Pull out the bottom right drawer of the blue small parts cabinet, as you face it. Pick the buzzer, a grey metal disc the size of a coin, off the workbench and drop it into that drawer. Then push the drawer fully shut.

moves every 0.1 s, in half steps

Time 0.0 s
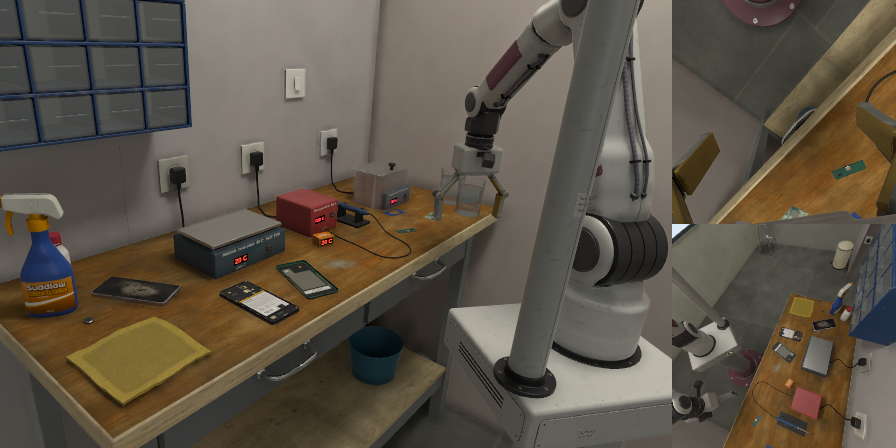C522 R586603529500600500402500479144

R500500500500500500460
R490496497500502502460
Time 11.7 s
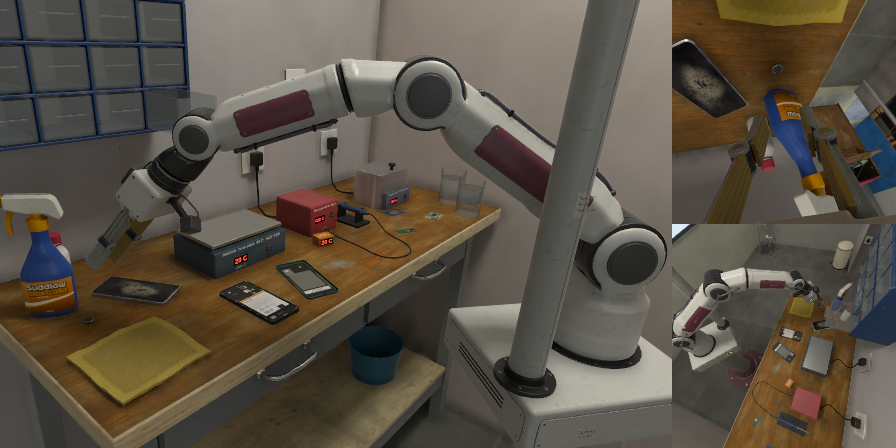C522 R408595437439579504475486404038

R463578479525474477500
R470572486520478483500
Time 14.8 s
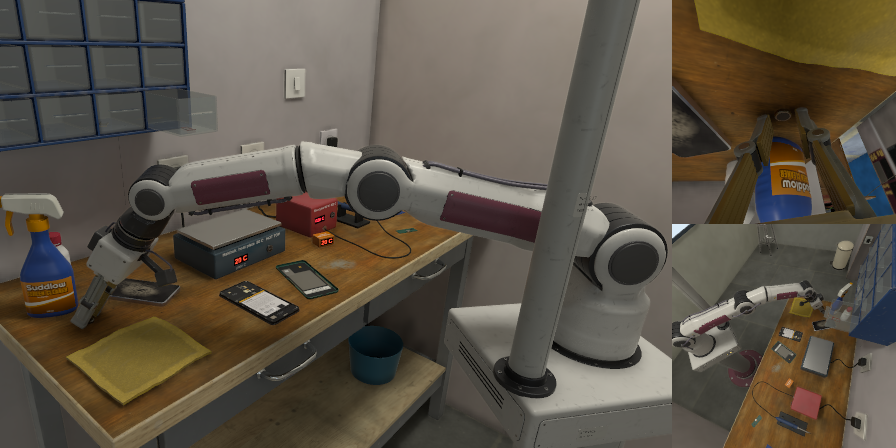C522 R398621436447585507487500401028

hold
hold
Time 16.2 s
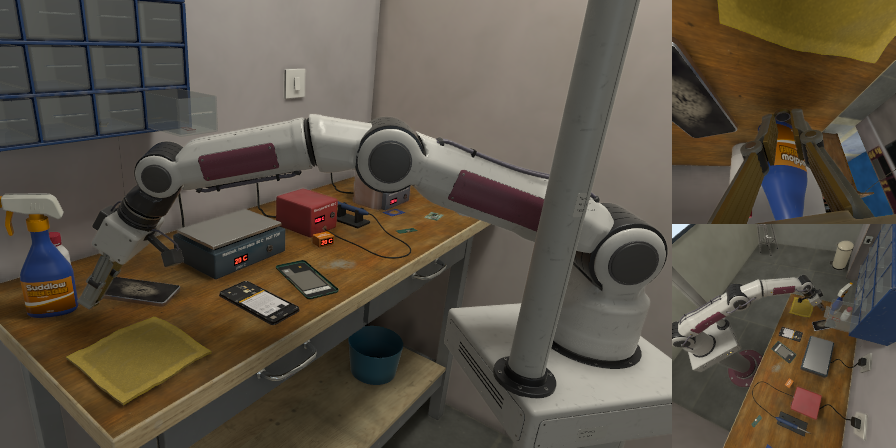C522 R402611436447585507487500401017

hold
hold
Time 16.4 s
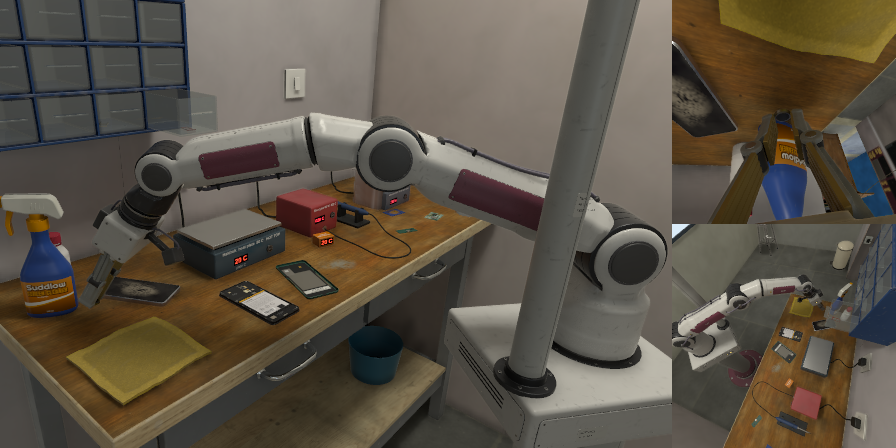C522 R402611436448585507487500401017

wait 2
R503482506500502502500
R505462511500504502500
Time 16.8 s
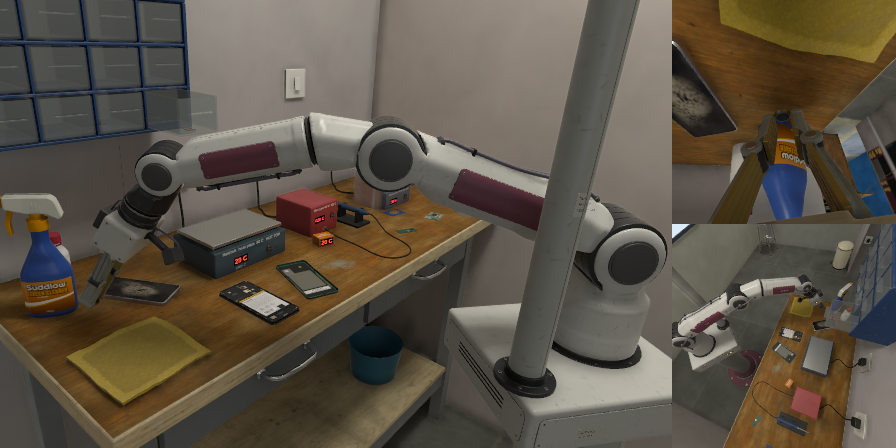C522 R402611436447585507486500401017

R509434521502506504500
R512416529503508506500
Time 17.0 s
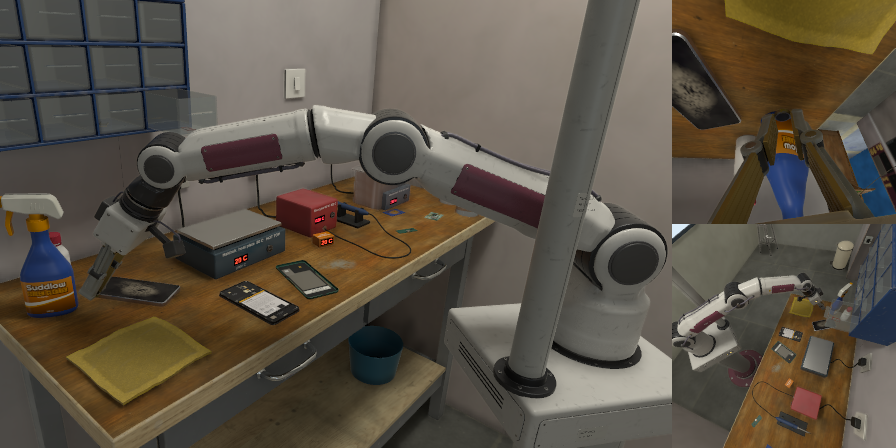C522 R402607437447584508485500401017

R515396536503512508500
R518378544503514510500
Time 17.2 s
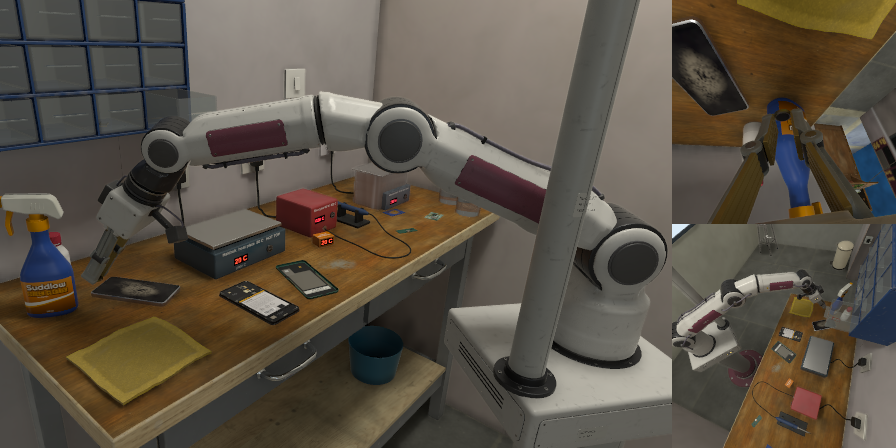C522 R403599439445583510483501402017

R520368548503514510500
R522362550505514511500
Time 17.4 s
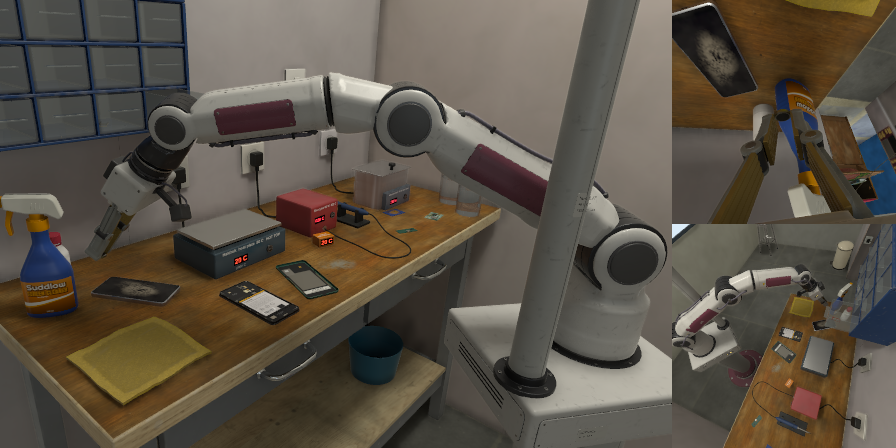C522 R405589443443581513479501402017

R525360551505514511500
R525360551506516513500
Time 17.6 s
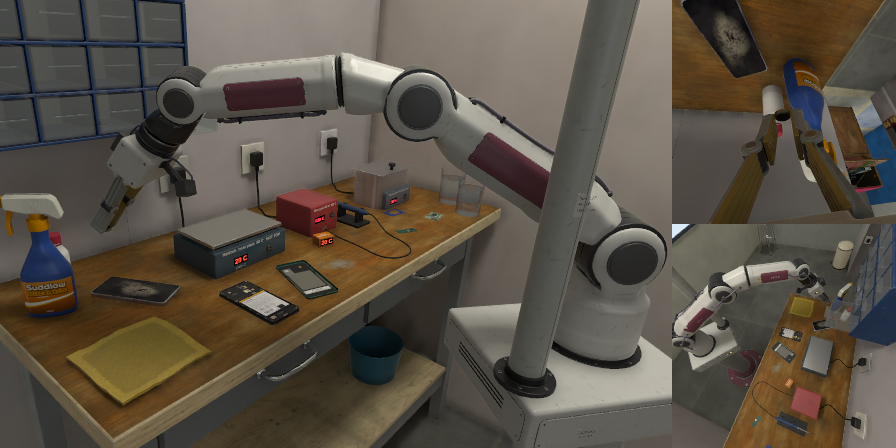C522 R407578447441579516475501403017

R527362553506516513500
R529362553504516514500
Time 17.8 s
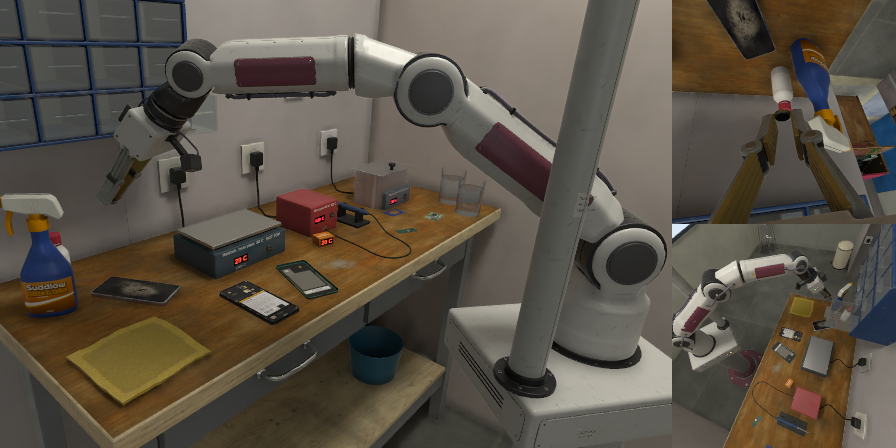C522 R409567451439577520471502404017

R531364556504516514500
R534364560504518514500
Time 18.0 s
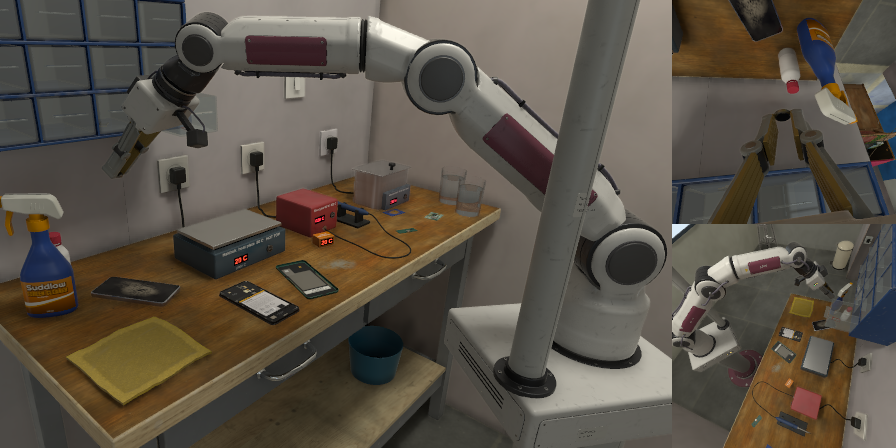C522 R411556455437574523467501406017

R536368562506518515500
R539370566506518515500
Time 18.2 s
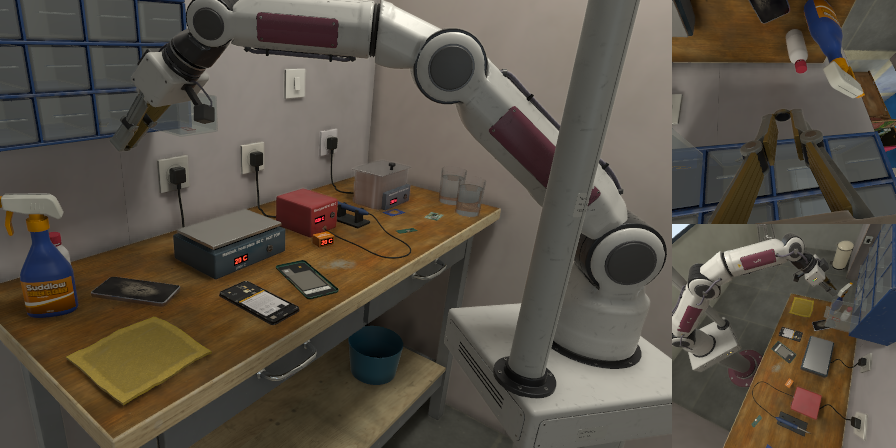C522 R414546460436572527462501407017

R544376573506520515500
R547384583506522515500
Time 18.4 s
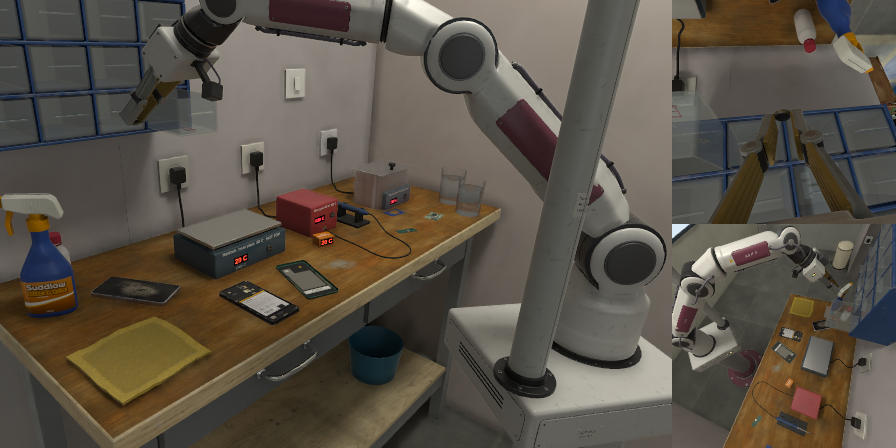C522 R417535466434568531458501409017

R552402592506522513500
R555422598505524509500
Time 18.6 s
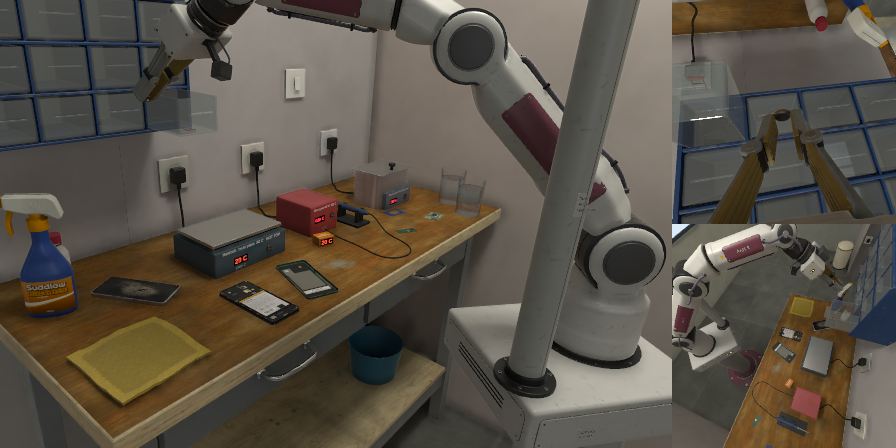C522 R421527472433565536452500412017

R551452598503522506500
R544480591500522502500
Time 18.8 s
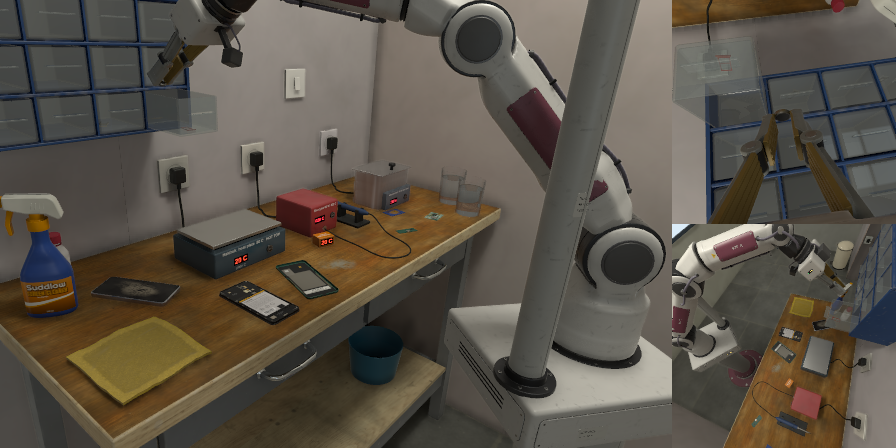C522 R425522480434563541447500415017

R533504583500520500500
R523522572500516498500
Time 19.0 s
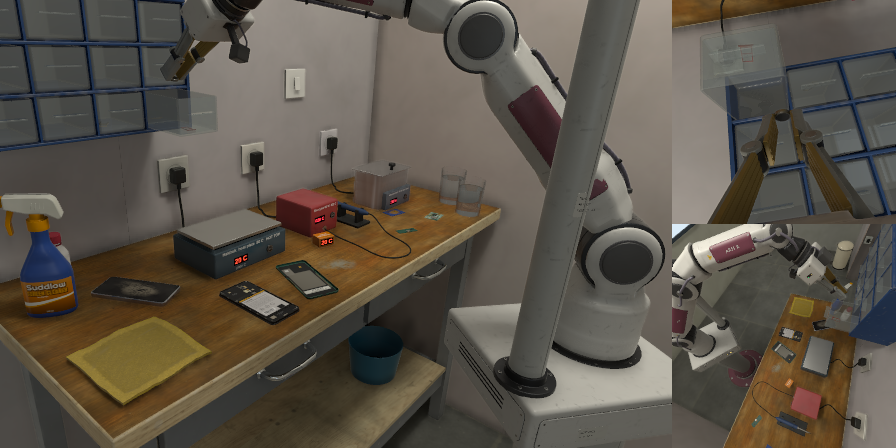C522 R429521487437563544442500418017

R507538558500514498500
R494550545500510498500
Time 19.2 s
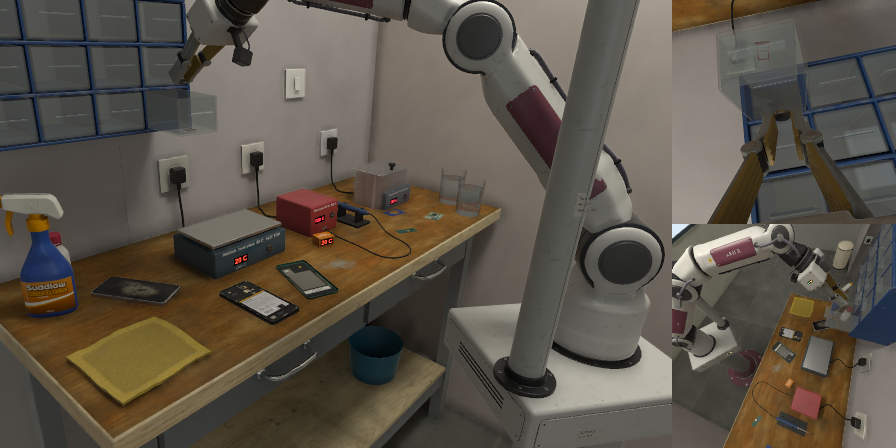C522 R430523492439564547439500421017

R480560535
R476560529
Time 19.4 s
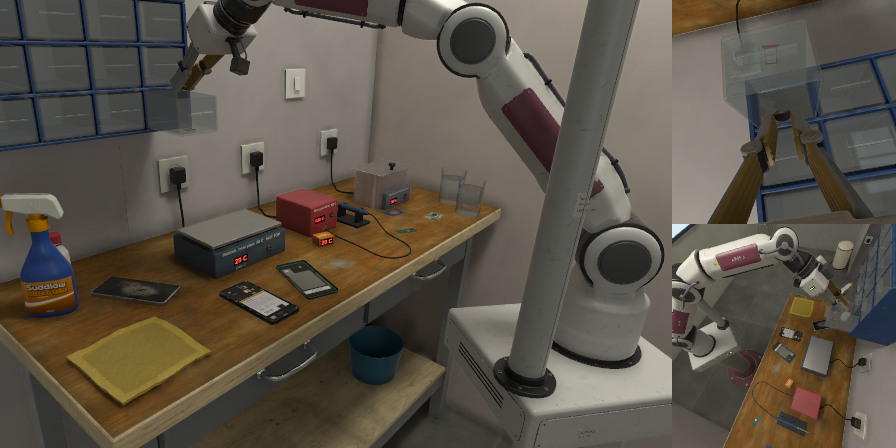C522 R429528496440564548437500422017

R475556521
R478548517
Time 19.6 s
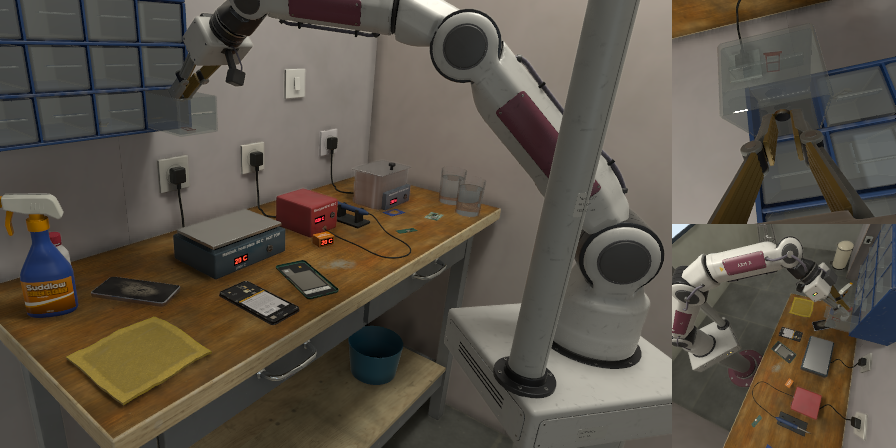C522 R427533498441564549437500422017

R485532512
hold
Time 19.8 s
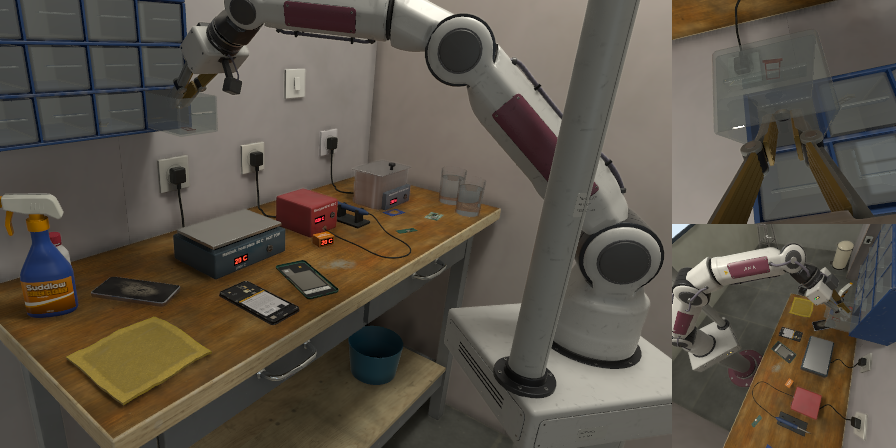C522 R425536499441564548437500422017

hold
hold
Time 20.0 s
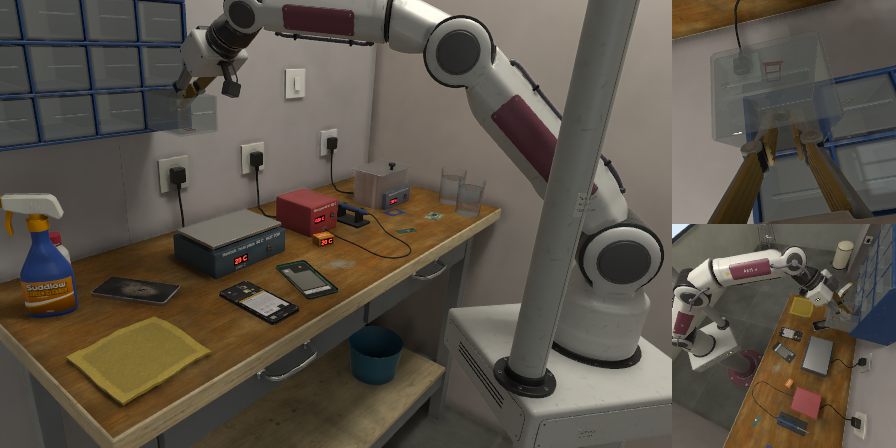C522 R425537499440564548437500422017

hold
R500500500500500500510
R500500500500500500509
hold
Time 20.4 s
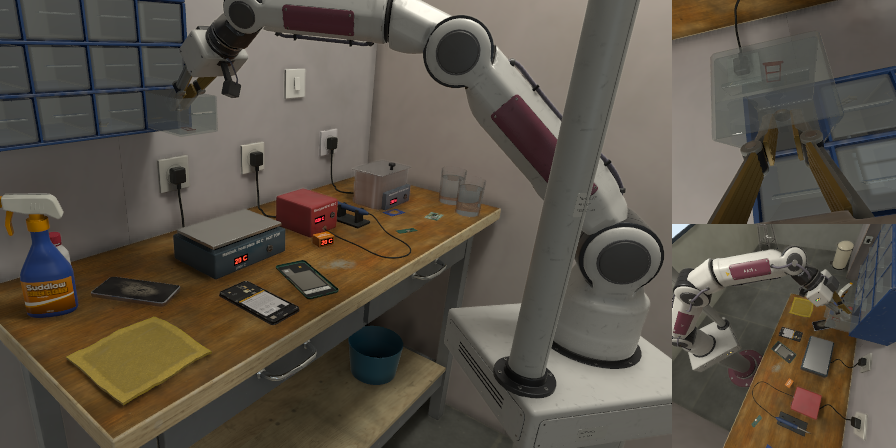C522 R425537499440564548437500422019

hold
hold
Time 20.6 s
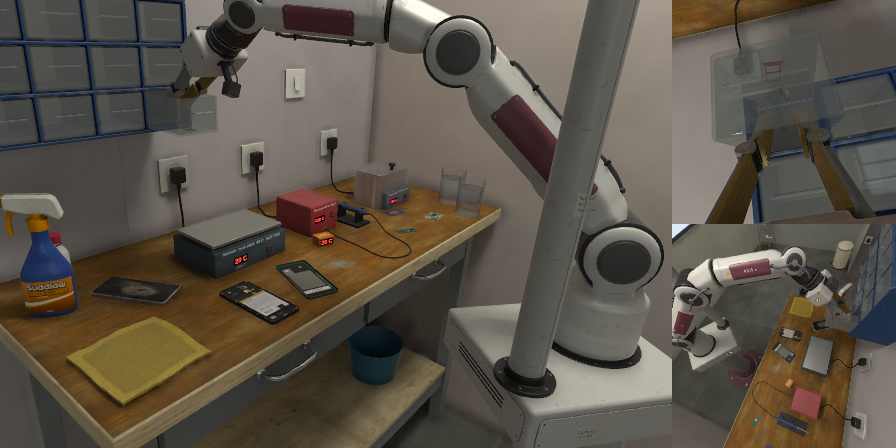C522 R425537499440564548437500422027

hold
R504492498
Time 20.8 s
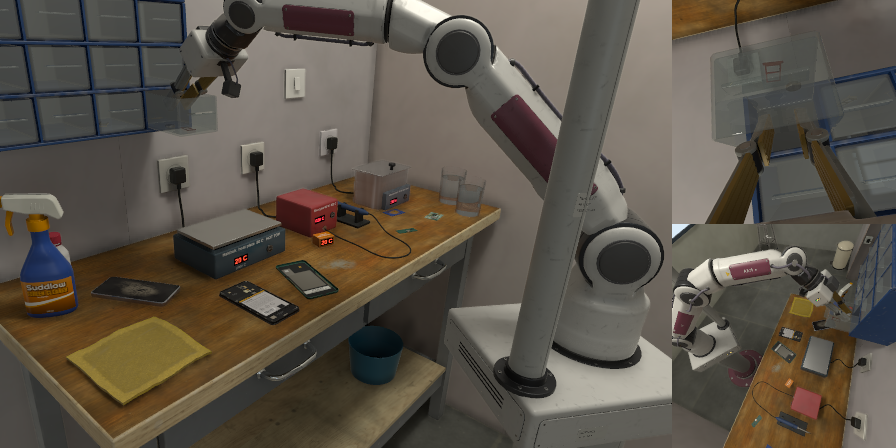C522 R425537499440564548437500422026

R509478491
R518462486
